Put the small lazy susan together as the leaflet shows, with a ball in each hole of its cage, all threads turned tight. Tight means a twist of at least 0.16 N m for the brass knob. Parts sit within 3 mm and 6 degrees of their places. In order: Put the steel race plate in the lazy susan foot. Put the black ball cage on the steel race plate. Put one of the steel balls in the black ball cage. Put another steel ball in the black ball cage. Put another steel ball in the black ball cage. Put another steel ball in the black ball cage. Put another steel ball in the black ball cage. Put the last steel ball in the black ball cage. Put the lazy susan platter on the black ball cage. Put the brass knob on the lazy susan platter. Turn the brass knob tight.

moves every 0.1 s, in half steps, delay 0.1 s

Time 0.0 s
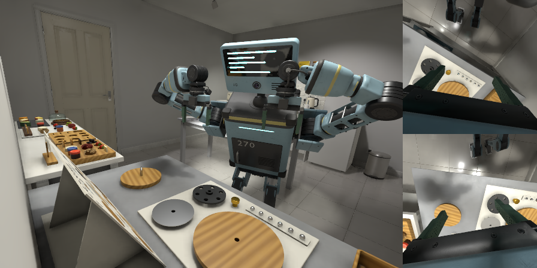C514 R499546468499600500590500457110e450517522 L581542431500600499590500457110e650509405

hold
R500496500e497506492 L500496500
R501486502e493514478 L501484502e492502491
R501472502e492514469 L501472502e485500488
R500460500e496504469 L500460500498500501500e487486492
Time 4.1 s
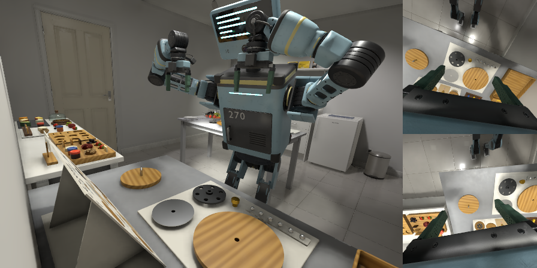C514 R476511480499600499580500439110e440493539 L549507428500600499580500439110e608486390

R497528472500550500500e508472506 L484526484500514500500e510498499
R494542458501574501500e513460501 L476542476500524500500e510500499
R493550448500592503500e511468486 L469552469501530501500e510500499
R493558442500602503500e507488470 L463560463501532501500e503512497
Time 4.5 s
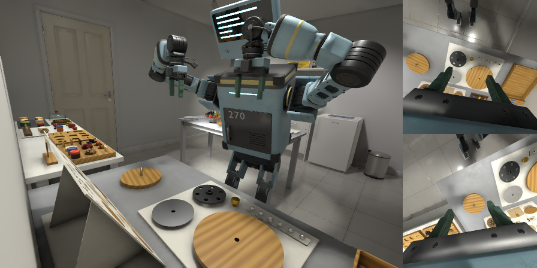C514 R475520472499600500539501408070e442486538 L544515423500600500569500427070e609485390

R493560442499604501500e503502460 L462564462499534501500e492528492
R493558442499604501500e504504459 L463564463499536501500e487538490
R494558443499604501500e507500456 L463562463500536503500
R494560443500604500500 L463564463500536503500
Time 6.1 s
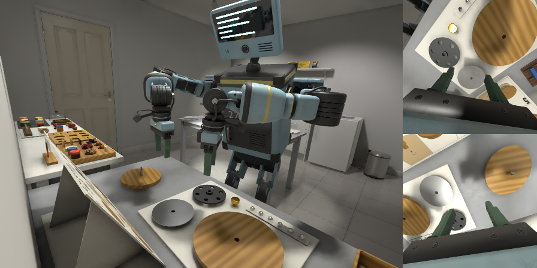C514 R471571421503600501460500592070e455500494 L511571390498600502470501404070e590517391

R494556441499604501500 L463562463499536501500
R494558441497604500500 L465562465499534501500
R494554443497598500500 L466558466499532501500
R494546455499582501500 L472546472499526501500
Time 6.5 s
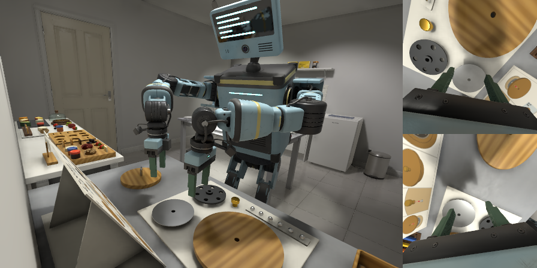C514 R470584408504600499535500594070e464509483 L503584383498600502447501415070e580524396

R497532466499560501500 L480530480499518501500
R499516482499532501500 L490514490
R500504494500510500500
R500500500500502500500
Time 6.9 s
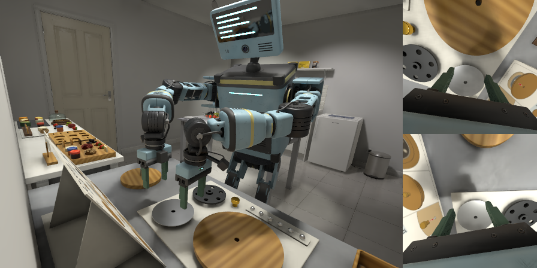C514 R469588403503600498560500580070e469513479 L500588380497600502440500420070e576526399

L500500500500502500500
hold
L499500501500500500500
R500502500 L499502501
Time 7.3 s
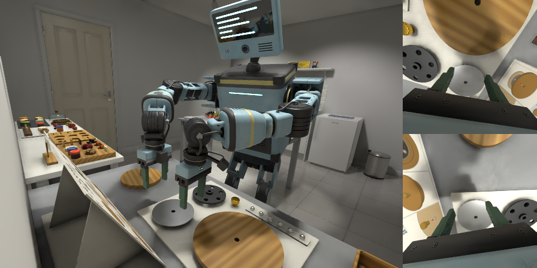C514 R469588403503600498560500580070e469513479 L500588380498600502440500420070e576526399

R503516500 L500516500
R506534500 L500534500
R507550499 L500550500
R507558499 L500558500
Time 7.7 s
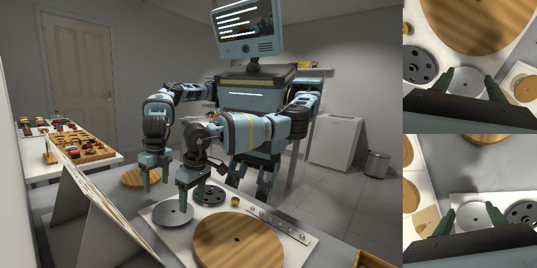C514 R470595403503600498560500580070e470517478 L500595380498600502440500420070e575529400

R506556500 L500554500
R503546500 L500544500
R500538500 L500538500
R503534500 L500534500
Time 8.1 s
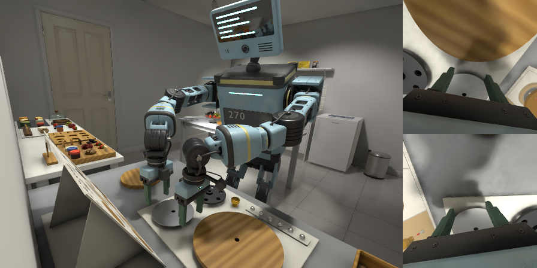C514 R471605403503600498560500580070e473524476 L500605380498600502440500420070e574535403

R508520494 L493520504
R513506490 L487506510
R516498487 L484498513
R516500490 L484498513
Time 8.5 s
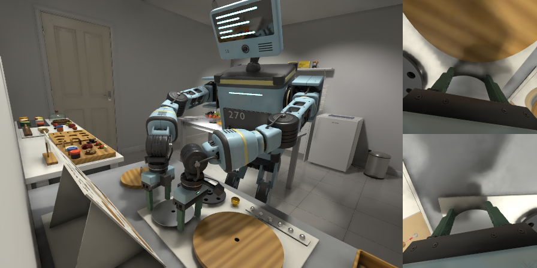C514 R473608402503600499560500580071e476526475 L499608381498600502440500420070e571536406

R514500489
R516496490
R516486490 L487486513e499486496
R516470490 L486468514
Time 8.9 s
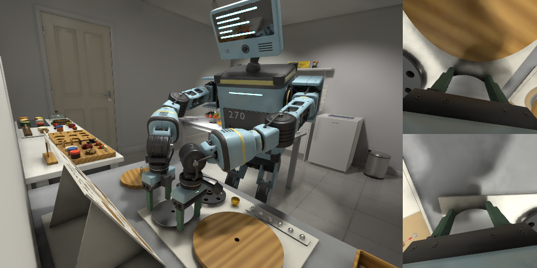C514 R473607402501600500560499580071e476526474 L498607381499600501440500420071e570535406

R514448492 L486446514
R517434492 L490434516
R533430493 L504430516
R551434492 L523436517
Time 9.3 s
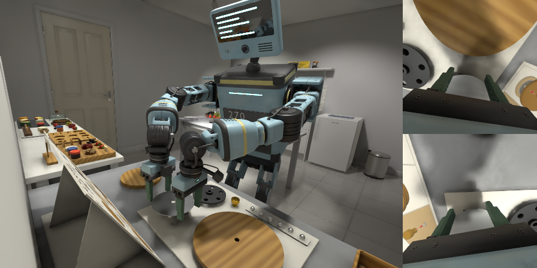C514 R474595402501600499560500580071e473518476 L500595381499600500441500420071e574529401

R574456494e501456499 L545456517
R589480496 L562478520
R598494496 L569492521e585494460
R595494496 L566494521e581494467
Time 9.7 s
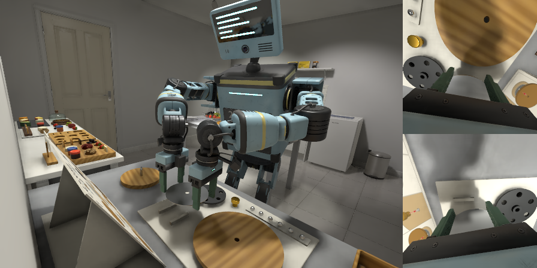C514 R488590403501600500560500580071e474511475 L514590382499600500441499419071e591526391

R585494494 L558496521e568496477
R571496494 L544498521
R545494492494500494500 L518496518
hold
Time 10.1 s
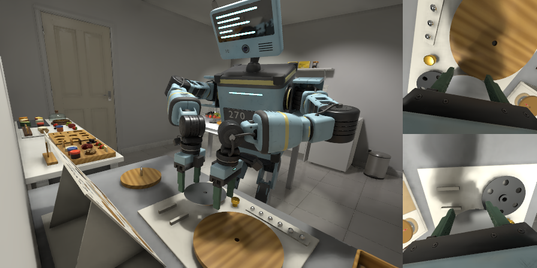C514 R500590403501600500560500580071e477509473 L526590382499600500441499419071e603525387

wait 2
R516494490
hold
B500498499
B500493496
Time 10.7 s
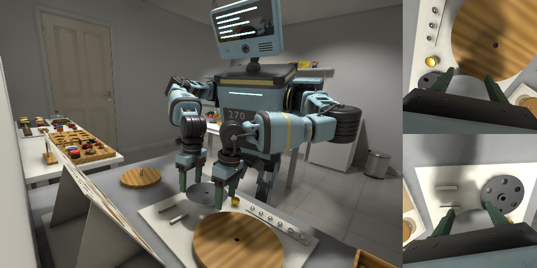C514 R500590404501600500560499580071e477509473 L526590382499600500441499419071e603526387

B501488493
B501484491
B501479488
B501475486
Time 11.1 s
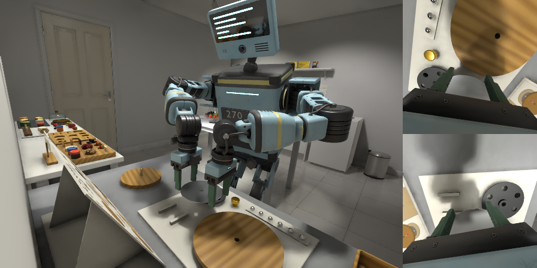C514 R493590408501600500562499579071e470509479 L518590387499600500439499421071e594526391

B501472484
B501469482
B501467481
B501465480
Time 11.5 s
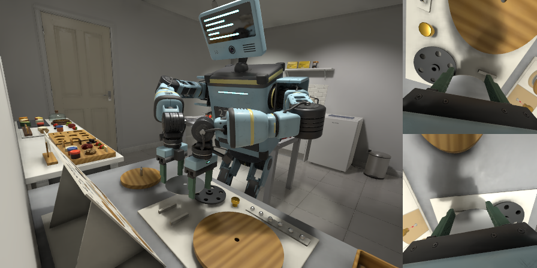C514 R477590420501600500566499575071e458509493 L501590397499600500435499424071e576526398

B501464479
B502463479
B502463479
B501463479
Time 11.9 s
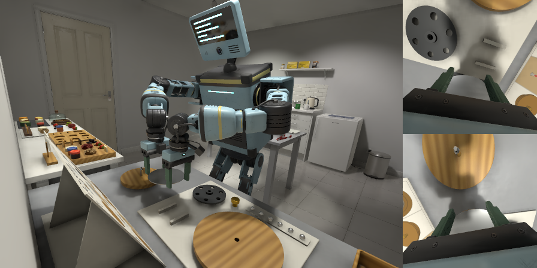C514 R458590436501600500570499571071e444509510 L481590412499600500431499428071e556526407

B501465480
B501467481
B501470483
B501473484
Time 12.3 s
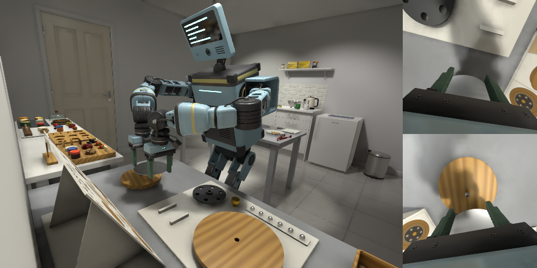C514 R442590453501600500574499567071e432509526 L463590427499600500426499432071e538526417

B501476486
B501480489
B501484491
B501489494
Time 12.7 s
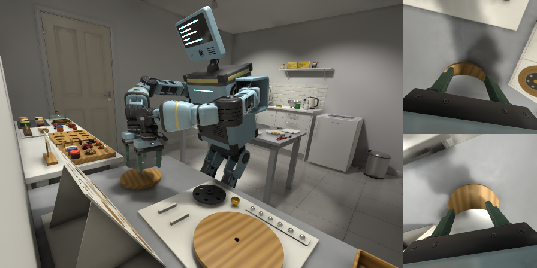C514 R431590464501600500577499564071e425509537 L451590437499600500424499435071e527526424

B500494496
hold
hold
hold
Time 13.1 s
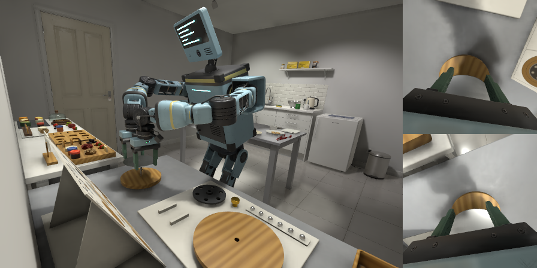C514 R429590466501600500578499563071e424509539 L449590440499600500423499436071e525526425

hold
hold
hold
hold
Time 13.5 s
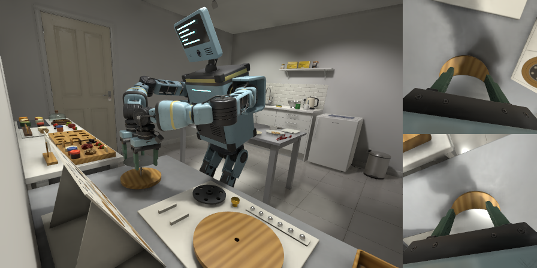C514 R429590466501600500578499563071e424509539 L449590439499600500423499436071e525526425

R515506486 L494508518
R517518487 L496518519
R517522487 L498524520
R515522486 L496524519
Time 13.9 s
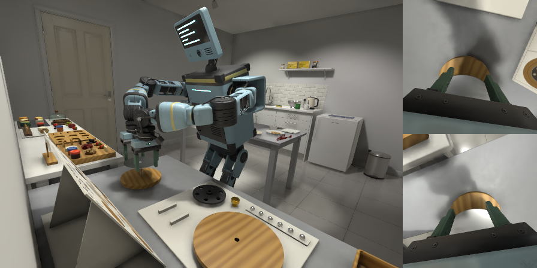C514 R429593466501600500578499563071e424511538 L449593439499600500423500436071e525527425

R514522485 L494524518
R513520487 L491524518
R513520487 L493524519
R513520487 L493522519
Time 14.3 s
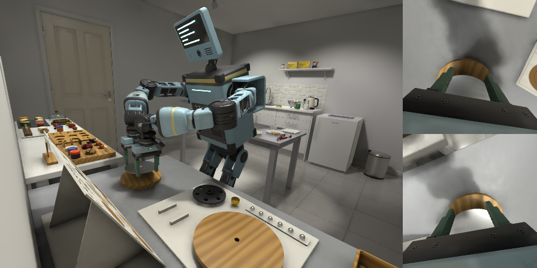C514 R430599466501600500578499563071e425515537 L450598439499600500423500436071e525530426

R511510486 L491512518
hold
hold
R512506488 L490508520
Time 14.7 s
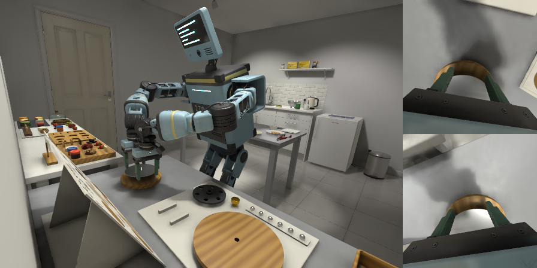C514 R430601466501600500578499563071e425516537 L450601439499600500423499436071e525531426

R512518488 L490518520
R513524487 L493524519
R510518487 L494520515
R503510499 L501512505
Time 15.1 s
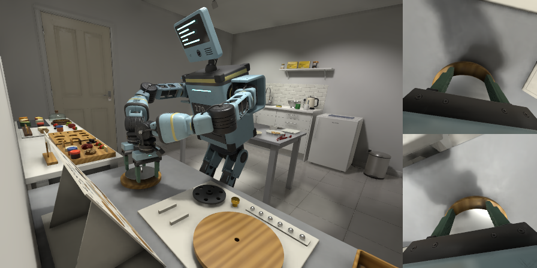C514 R430606466501600500578499563071e426520537 L450605439499600500423500436071e525534427

R493496512 L509498493
R486470520 L514474485
R484450523 L518452481502500501476
R483434532 L531436479e536462475
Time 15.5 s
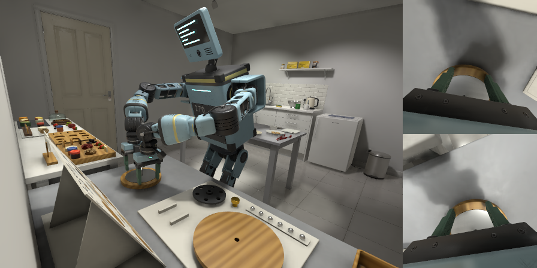C514 R428602469502600497578500563070e421515541 L452602437498600502422500437068e529532425

R480430549 L549434476e552460471
R477446573 L573456476501498498500e571472470
R476472591503500499500 L589486479499496497500e585486474
R476486598 L597500479499494497500e592492478
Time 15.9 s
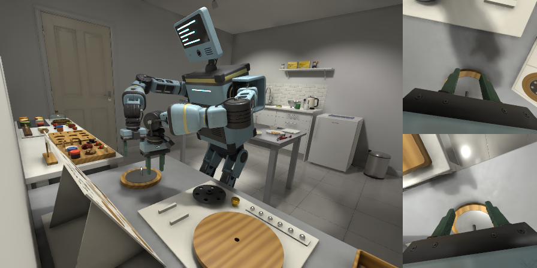C514 R424590482502600497578501563070e412503555 L464592432498600502423500436046e544526419

R475484597502500501500 L598502477
R475486600 L599502478498496499500
R476486598503500499500 L598500480498496499500
R475486600 L598500480501496498500
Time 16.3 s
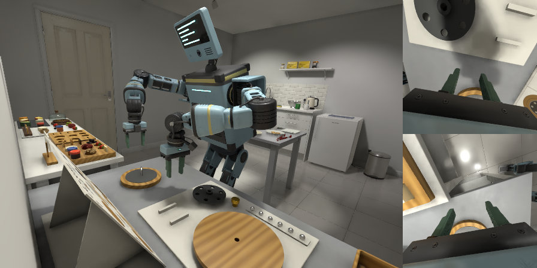C514 R418587503501600497578501563070e404497575 L486592427498600501425499434046e565524416

R475486597503500499500e485480591 L597502479501496498500
R476486598e491482593 L595502478498496499500
R477486596503500502500e491506604 L592502478498494499500
R477486596e496516607 L575500484499496497500
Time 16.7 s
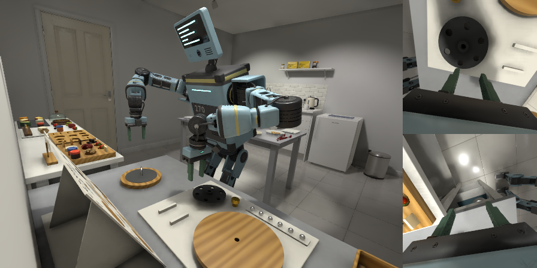C514 R413584524501600499578500563070e402495596 L507592422499600500427499431046e586521419

R477488593e504524607 L553500490
R480488577e509522587 L527500493
R486492555e510514562 L509500496500498500500
R492498528 L501502498
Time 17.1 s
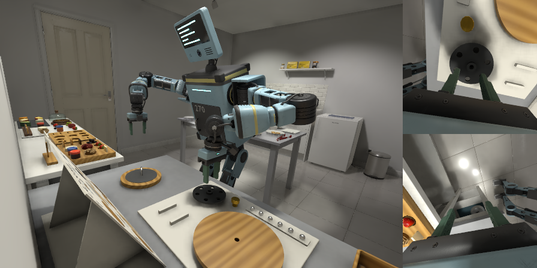C514 R408581542500600499578501563070e403499616 L517593420500600500428500430046e593520421

R498498508
R500500500
hold
L500502500
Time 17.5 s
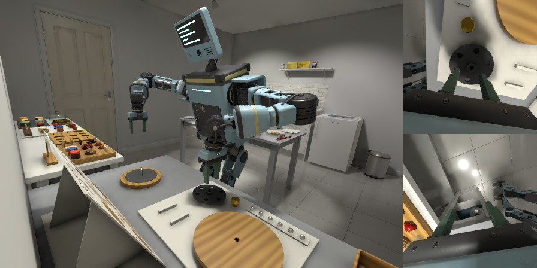C514 R408581545500600500578500563070e403500617 L517593420500600500429500430046e593520421

L497516498
L495534497
L495542497
L495544497
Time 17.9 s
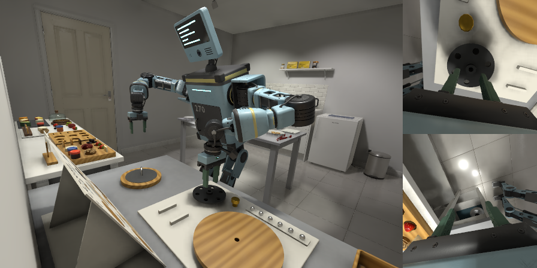C514 R408581545500600500578500563070e403500617 L516599420500600500429500430046e591522421

L497538498
L500532500
L500518500
hold
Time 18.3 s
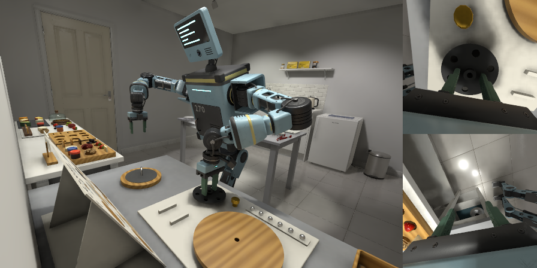C514 R408581545500600500578500563070e403500617 L516606419500600500429500430046e589524420

hold
L500500500500500500475
hold
hold
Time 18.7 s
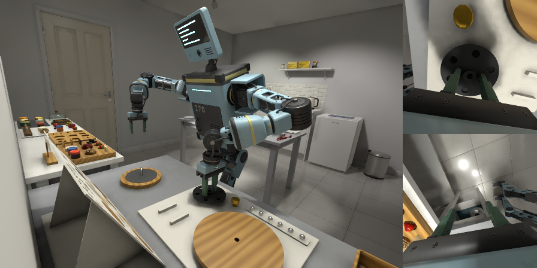C514 R408581545500600500578500563070e403500617 L516606419500600500429500430028e589524420

hold
L500496500
L500474500
L495450501500500500490
L476434509
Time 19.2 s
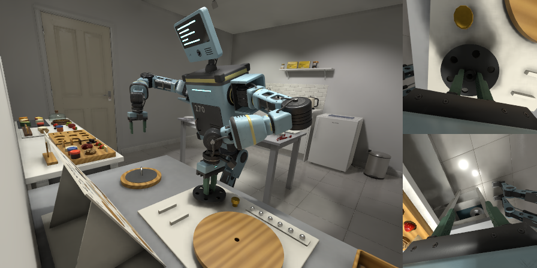C514 R408581544500600500578500563070e403500617 L516602419500600500429500430027e590522421

L454432522e468486488
L428454531e432494481
L409484539e407506480
L400498543
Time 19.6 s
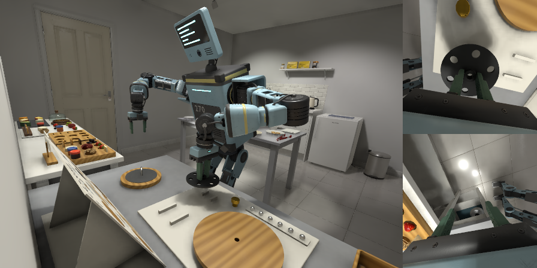C514 R408581545500600500578500563070e403500617 L504590425500600500429500430027e577522417

L400500543
L400500543
L400500543
L400502543e394506514
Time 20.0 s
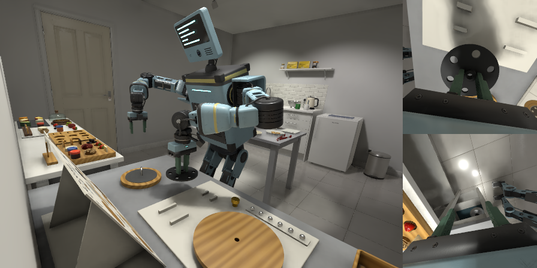C514 R408581545500600500578500563070e403500617 L482590434500600500429500430027e554525417

L400502543
L400500543
L402500544
L402500544
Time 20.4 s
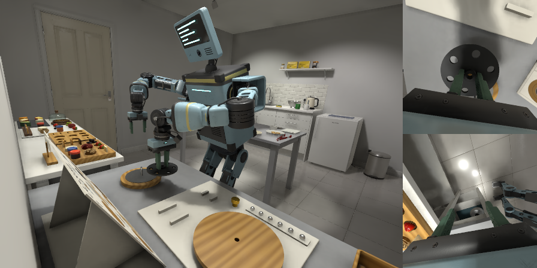C514 R408581545500600500578500563070e403500617 L460591444500600500429500430027e531527423

L403500542
L419500533
L441498525e444494534
L469498512
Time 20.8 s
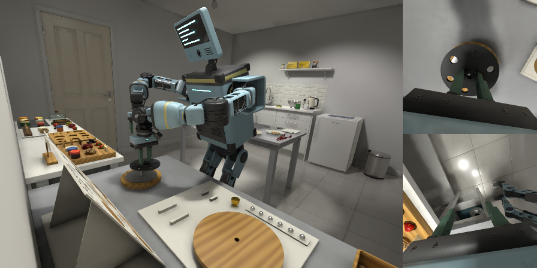C514 R407581545500600500578500563070e403500617 L441591452500600501429501430027e514527432

hold
hold
hold
hold
